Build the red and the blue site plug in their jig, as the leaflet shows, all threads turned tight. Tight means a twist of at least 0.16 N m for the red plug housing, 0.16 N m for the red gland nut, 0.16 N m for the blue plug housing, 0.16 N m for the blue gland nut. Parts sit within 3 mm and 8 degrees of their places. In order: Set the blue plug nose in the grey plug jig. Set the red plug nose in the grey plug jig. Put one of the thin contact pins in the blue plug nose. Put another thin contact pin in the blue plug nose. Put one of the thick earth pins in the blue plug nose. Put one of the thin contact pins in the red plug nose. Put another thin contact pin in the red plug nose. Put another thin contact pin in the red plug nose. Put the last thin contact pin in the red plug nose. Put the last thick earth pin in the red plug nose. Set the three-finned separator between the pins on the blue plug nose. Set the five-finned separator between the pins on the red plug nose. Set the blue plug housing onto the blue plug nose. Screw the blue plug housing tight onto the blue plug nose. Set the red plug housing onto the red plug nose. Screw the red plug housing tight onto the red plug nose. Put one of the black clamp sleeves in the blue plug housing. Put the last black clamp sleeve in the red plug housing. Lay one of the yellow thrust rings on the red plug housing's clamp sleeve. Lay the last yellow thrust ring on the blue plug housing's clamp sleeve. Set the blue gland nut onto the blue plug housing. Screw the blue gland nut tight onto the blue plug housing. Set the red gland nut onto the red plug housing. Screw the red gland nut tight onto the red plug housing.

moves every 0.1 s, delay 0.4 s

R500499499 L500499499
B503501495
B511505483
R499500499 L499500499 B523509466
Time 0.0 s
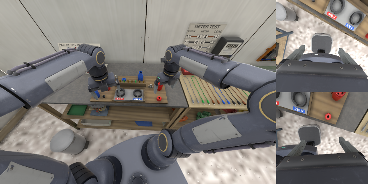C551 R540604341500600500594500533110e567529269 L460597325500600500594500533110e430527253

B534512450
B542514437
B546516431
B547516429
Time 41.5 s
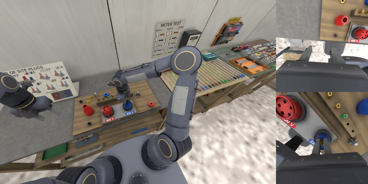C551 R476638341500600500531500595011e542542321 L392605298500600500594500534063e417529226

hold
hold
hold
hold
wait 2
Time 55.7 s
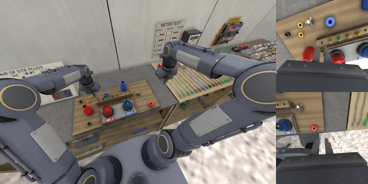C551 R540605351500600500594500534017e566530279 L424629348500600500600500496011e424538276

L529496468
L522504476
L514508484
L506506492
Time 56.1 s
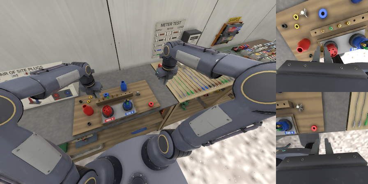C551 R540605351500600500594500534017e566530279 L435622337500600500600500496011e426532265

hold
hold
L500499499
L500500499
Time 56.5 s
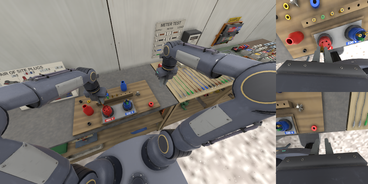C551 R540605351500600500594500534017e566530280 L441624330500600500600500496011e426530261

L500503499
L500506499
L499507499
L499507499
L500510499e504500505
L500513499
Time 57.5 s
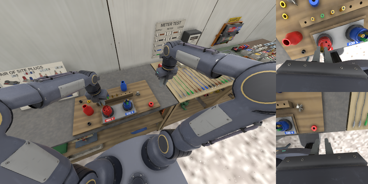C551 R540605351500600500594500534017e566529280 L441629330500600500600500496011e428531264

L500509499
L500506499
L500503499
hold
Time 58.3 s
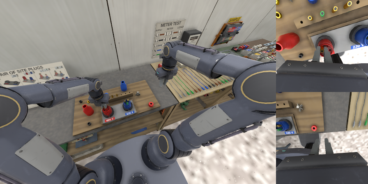C551 R540605351500600500594500534017e566530280 L441638330500600500600500496011e428533268

hold
hold
hold
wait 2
L500490498
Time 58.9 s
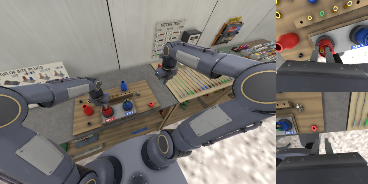C551 R540605351500600500594500534017e566530280 L441638330500600500600500496017e428533268

L499482499501501500507
L498481505501505500500
L495486512500510500500
L490493525499518500500
L485498535500524500500
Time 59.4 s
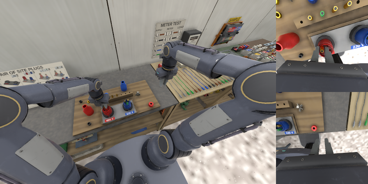C551 R540605351500600500594500534017e566530279 L441636329500600500600500496017e428532266

L483504541500527500500
L484508538500526500500
L488512529501522500500
L492512518501516500500
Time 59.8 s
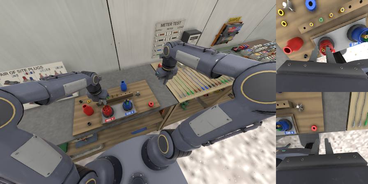C551 R540605351500600500594500534017e566530280 L438631337500600500597500477024e426535272

L496507507501508500500
L499502502
hold
hold
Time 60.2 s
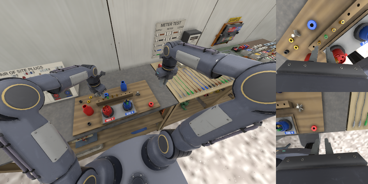C551 R540605351500600500594500534017e566529279 L433635351500600500584500446024e424542282

L500508499
L500516499
L500520499
L500517499
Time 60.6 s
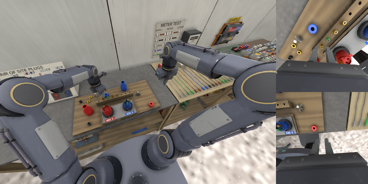C551 R540605351500600500594500534017e566530279 L432636353500600500582500442024e423542283

L500512499
L500505499
L500501499
hold
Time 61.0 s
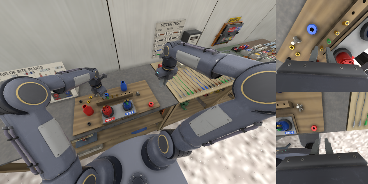C551 R540605351500600500594500534017e566530279 L432643353500600500582500442024e423545286

L500500498500500500476
hold
L500499499
hold
hold
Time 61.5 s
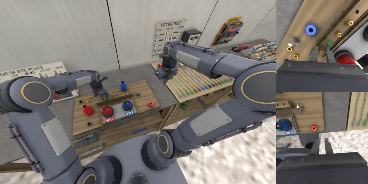C551 R540605351500600500594500534017e566530279 L432645353500600500582500443024e423545286

hold
hold
hold
L500486499
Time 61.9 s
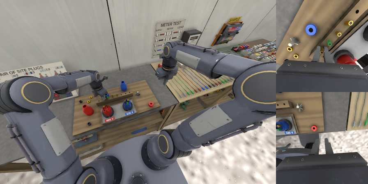C551 R540605351500600500594500534017e566530279 L432645353500600500582500443011e423545286

L500473499
L500465498
L501467496
L507469488
L514471479
L521473468
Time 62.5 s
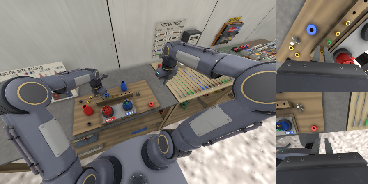C551 R540605351500600500594500534017e566530279 L433638353500600500582500442011e423542283

L524477462
L523485464
L518495471
L512506480
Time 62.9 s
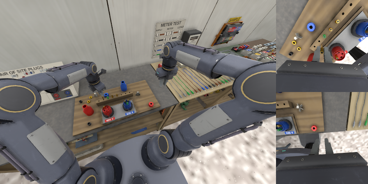C551 R540605351500600500594500534017e566530279 L436626347500600501582500443011e424536273

L507512488
L503509494
hold
L499500499
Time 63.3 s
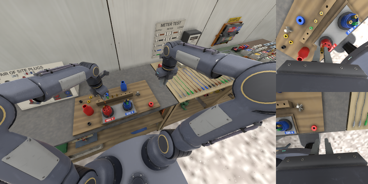C551 R540605351500600500594500534017e566530280 L445621334500600501582500443011e425532264

hold
hold
L500499499
L500501499
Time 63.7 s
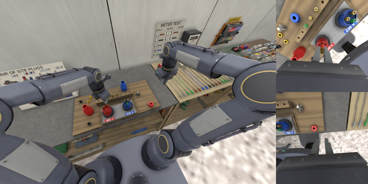C551 R540605351500600500594500534017e566530280 L446625332500600500582500443011e425532264

L500504499
L500507499
L500507499
L500508498
L500511498
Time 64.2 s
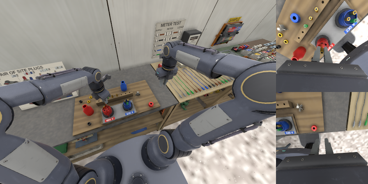C551 R540605351500600500594500534017e566530280 L446625332500600500582500442011e425532265

L500514499
L500516499
L500516499
L499514499
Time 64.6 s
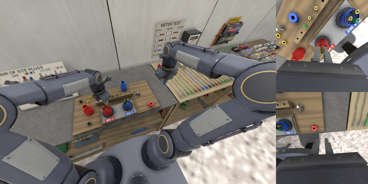C551 R540605351500600500594500534017e566530280 L446629332500600500582500443011e425533266

L499510499
L500507499
L500505498
hold
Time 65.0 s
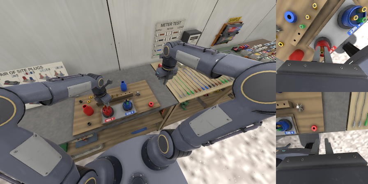C551 R540605351500600500594500534017e566530279 L446636332500600500582500442011e426534270

hold
hold
L500499499500500500510
L500500499500500500506
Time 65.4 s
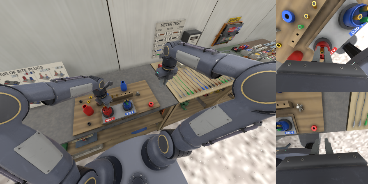C551 R540605351500600500594500534017e566530279 L446638332500600500582500443011e426534271

hold
hold
hold
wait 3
L500490499
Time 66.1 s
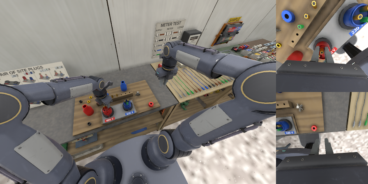C551 R540605351500600500594500534017e566530280 L446638332500600500582500443017e426534271

L500482500500499500507
L500481503500494500500
L501487508500488500500
L502492518500479500500
L503495527500472500500
L503499533500467500500
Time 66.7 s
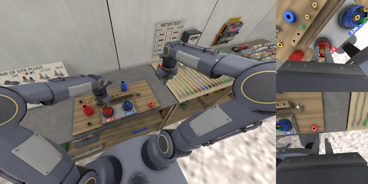C551 R540605351500600500594500534017e566530280 L446634332500600500582500443017e426534269

L503502534500466500500
L503506532500466500500
L503509530501467500500
L502511523501472500500
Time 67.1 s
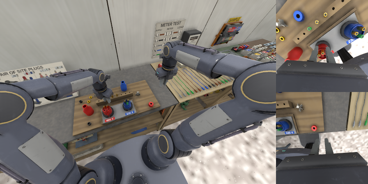C551 R540605351500600500594500534017e566530280 L447631341500600500596500473024e430536276

L502511515501479500500
L500506506500489500500
hold
hold
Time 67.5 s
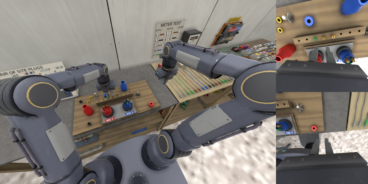C551 R540605351500600500594500534017e566530279 L449634354500600500598500520024e437542286

hold
L500508500
L500516500501500500500
L500520499
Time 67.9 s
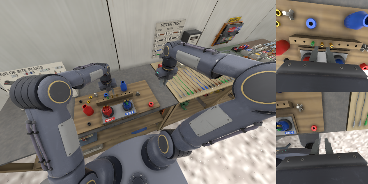C551 R540605351500600500594500534017e566530279 L449636357500600499594500534024e438543288

L499517499
L499512499
L499506499
hold
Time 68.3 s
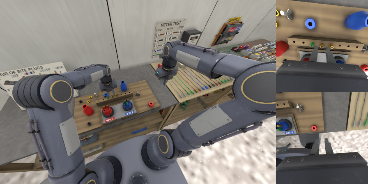C551 R540605351500600500594500534017e566529279 L449641357500600500594500534024e438544289

hold
L500499499500500500476
hold
hold
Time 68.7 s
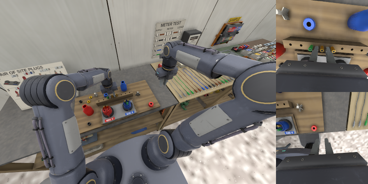C551 R540605351500600500594500534017e566530279 L449645357500600500594500534024e439546291

hold
hold
hold
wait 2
L500488498
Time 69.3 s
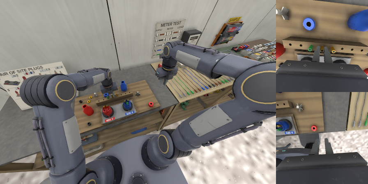C551 R540605351500600500594500534017e566530279 L449645357500600500594500534011e439546291

L500476498
L500468499
L499469498
L498472492
L496475484
L494475473
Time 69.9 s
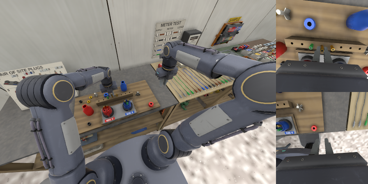C551 R540605351500600500594500534017e566530279 L449639357500600500594500534011e438543288

L492473464
L491474457
L490478455
L490485457
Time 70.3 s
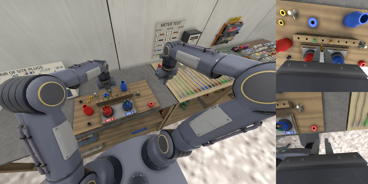C551 R540605351500600500594500534017e566529279 L448628353500600500594500534011e436538280

L491493462
L493503470
L495510477
L497516485
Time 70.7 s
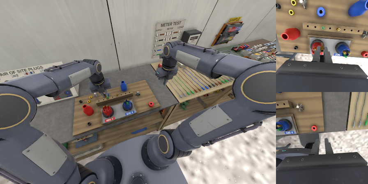C551 R540605351500600500594500534017e566530280 L444619337500600501594500534011e431530263

L498518492
L499512496
hold
hold
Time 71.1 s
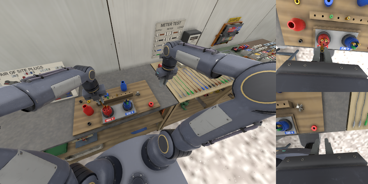C551 R540605351500600500594500534017e566530280 L442620326500600500594500534011e428528256

hold
L500503500
L500506500
L500507499
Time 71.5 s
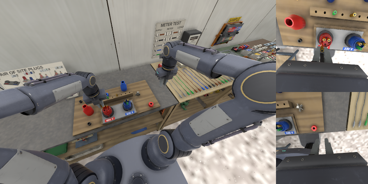C551 R540605351500600500594500534017e566530280 L441625324500600500594500534011e428529256

L500507499
L500509499e505501505
L500512499
L500515499
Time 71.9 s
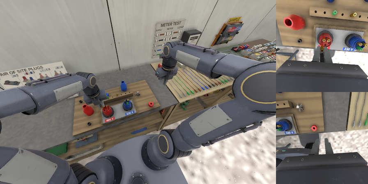C551 R540605351500600500594500534017e566530280 L441626324500600500594500534011e428529258

L500517499
L500515499
L500512499
L500509498
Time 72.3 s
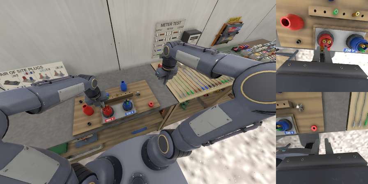C551 R540605351500600500594500534017e566530280 L441631325500600500594500534011e430529260

L500506499
L499503499
hold
hold
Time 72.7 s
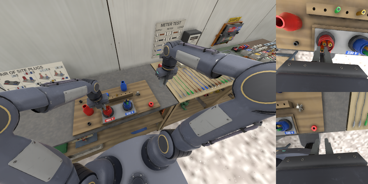C551 R540605351500600500594500534017e566530280 L441637325500600500594500534011e431530264

L500500499500500500510
L500500499500500500506
hold
hold
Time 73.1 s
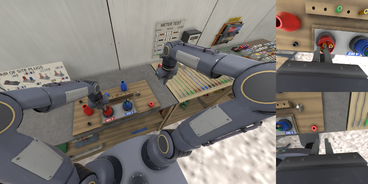C551 R540605351500600500594500534017e566530280 L441638325500600500594500534011e430531264

hold
hold
hold
hold
L500491499
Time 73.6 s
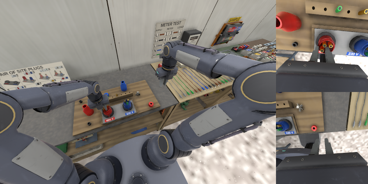C551 R540605351500600500594500534017e566530280 L441638325500600500594500534017e431531264

L500483500500500500507
L502481503
L505485509
L510488521
L514491531
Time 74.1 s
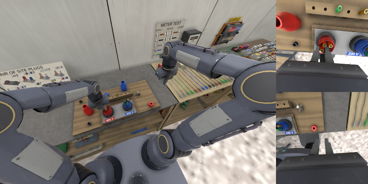C551 R540605351500600500594500534017e566530279 L441636325500600500594500534017e430530262

L517493540
L519496542
L519500543
L519504542
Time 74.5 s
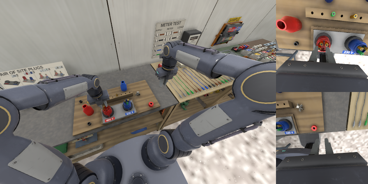C551 R540605351500600500594500534017e566530280 L444630331500600500594500534024e433531267

L516508537
L513511530
L509514519
L505515510
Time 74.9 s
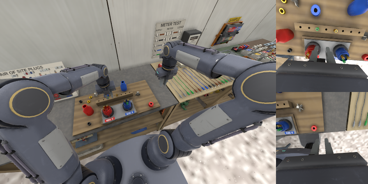C551 R540605351500600500594500534017e566530279 L452629348500600500594500534024e439538281

L501510504
hold
hold
L500499498
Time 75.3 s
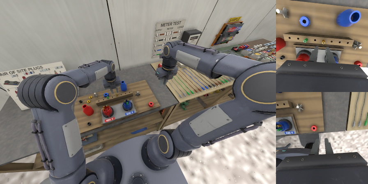C551 R540605351500600500594500534017e566530279 L457635359500600499594500534024e443544290

hold
hold
L499507499
L499516499
